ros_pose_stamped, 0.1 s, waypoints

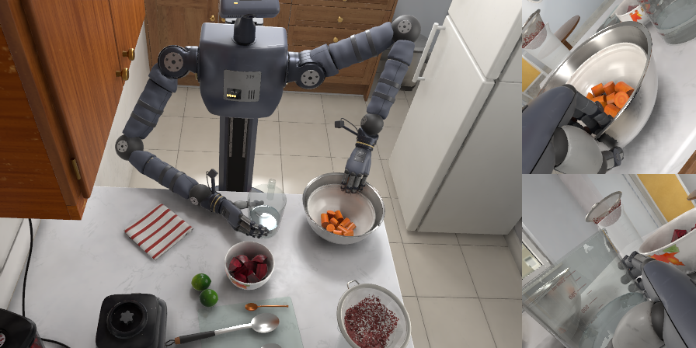R 497 83 61, -8 99 -14, 97 11 23, 96, tips 15 -15 122, 21 125 111, 4 114 121, -13 108 121, -28 102 104. L 382 361 85, 17 -7 -98, -91 37 -18, 11, tips 15 -34 124, 21 -60 125, 4 -60 125, -13 -60 121, -28 -56 109. Camera 1410 -29 1235, -68 7 -73, 2 100 8
right_pose: {position: {x: 0.4969, y: 0.0835, z: 0.0610}, orientation: {x: -0.441, y: -0.611, z: -0.500, w: 0.427}}
right_gripper: {position: 0.0960}
right_thumb: {thumb_x: 0.0146, thumb_y: -0.0150, thumb_z: 0.1220}
right_index: {index_x: 0.0209, index_y: 0.1249, index_z: 0.1112}
right_middle: {middle_x: 0.0037, middle_y: 0.1136, middle_z: 0.1211}
right_ring: {ring_x: -0.0126, ring_y: 0.1084, ring_z: 0.1209}
right_little: {little_x: -0.0281, little_y: 0.1018, little_z: 0.1036}
left_pose: {position: {x: 0.3819, y: 0.3610, z: 0.0846}, orientation: {x: -0.556, y: 0.826, z: -0.076, w: 0.049}}
left_gripper: {position: 0.0111}
left_thumb: {thumb_x: 0.0146, thumb_y: -0.0338, thumb_z: 0.1241}
left_index: {index_x: 0.0209, index_y: -0.0596, index_z: 0.1255}
left_middle: {middle_x: 0.0036, middle_y: -0.0603, middle_z: 0.1249}
left_ring: {ring_x: -0.0128, ring_y: -0.0600, ring_z: 0.1214}
left_little: {little_x: -0.0275, little_y: -0.0563, little_z: 0.1094}

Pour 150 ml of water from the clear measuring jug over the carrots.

right_pose: {position: {x: 0.4973, y: 0.0835, z: 0.0612}, orientation: {x: -0.439, y: -0.616, z: -0.494, w: 0.428}}
right_thumb: {thumb_x: 0.0146, thumb_y: -0.0010, thumb_z: 0.1260}
right_index: {index_x: 0.0209, index_y: 0.1199, index_z: 0.1142}
right_middle: {middle_x: 0.0037, middle_y: 0.1096, middle_z: 0.1221}
right_ring: {ring_x: -0.0126, ring_y: 0.1143, ring_z: 0.1179}
right_little: {little_x: -0.0281, little_y: 0.1108, little_z: 0.0976}
left_pose: {position: {x: 0.3821, y: 0.3612, z: 0.0845}, orientation: {x: -0.556, y: 0.826, z: -0.075, w: 0.047}}
left_gripper: {position: 0.0000}
left_thumb: {thumb_x: 0.0144, thumb_y: -0.0433, thumb_z: 0.1216}
left_index: {index_x: 0.0203, index_y: -0.0533, index_z: 0.1239}
left_middle: {middle_x: 0.0038, middle_y: -0.0596, middle_z: 0.1243}
left_ring: {ring_x: -0.0126, ring_y: -0.0586, ring_z: 0.1208}
left_little: {little_x: -0.0274, little_y: -0.0557, little_z: 0.1092}
